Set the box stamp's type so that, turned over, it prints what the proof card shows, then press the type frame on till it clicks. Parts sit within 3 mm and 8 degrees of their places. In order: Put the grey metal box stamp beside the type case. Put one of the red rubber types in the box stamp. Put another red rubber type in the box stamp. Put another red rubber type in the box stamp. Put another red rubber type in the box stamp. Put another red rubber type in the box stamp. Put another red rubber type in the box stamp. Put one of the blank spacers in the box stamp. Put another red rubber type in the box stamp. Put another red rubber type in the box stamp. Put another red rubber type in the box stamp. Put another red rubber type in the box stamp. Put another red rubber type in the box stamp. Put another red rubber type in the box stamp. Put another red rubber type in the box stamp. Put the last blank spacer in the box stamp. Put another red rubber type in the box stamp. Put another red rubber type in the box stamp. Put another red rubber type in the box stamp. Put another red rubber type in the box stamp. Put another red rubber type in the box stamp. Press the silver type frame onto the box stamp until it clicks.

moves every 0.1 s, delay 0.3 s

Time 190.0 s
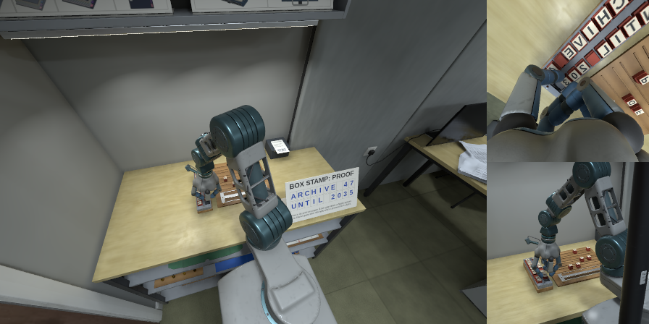C545 R460678367490599497596510526026t500478657i477500597m500524657r515500628e499561332

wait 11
R499499499
R499497499
R499494499
R500492499
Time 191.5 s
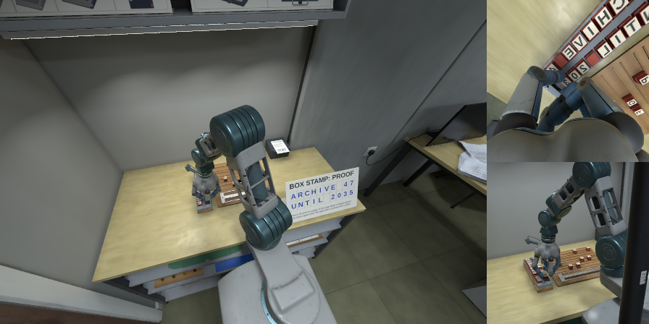C545 R460678367490599497596510526023t500480658i477500597m500522657r515500628e499561332

R501489496501500497500
R502487492501500495500
R503489488502500493500
R504494489502500493500
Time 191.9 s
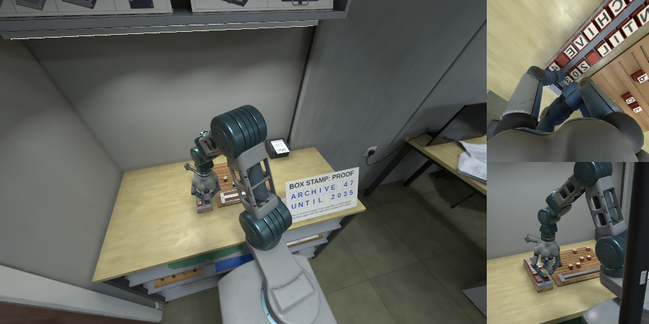C545 R460675367490599498596510526022t500480658i477500597m500522657r515500628e500560330

R502498493501500495500
hold
hold
hold
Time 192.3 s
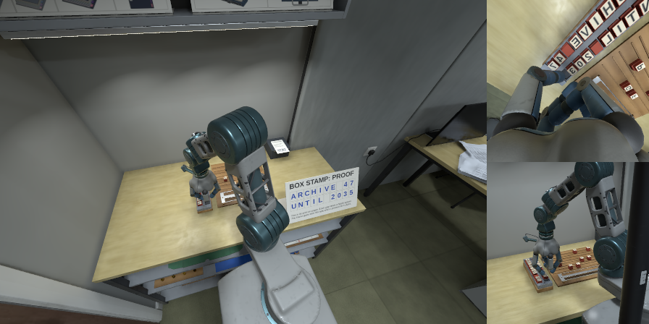C545 R461671362499600500596501527022t500480658i477500597m500522657r515500628e500558325

hold
R504500505500497500500
R510500512500493500500
R519500522500487500500
R527500532500480500500
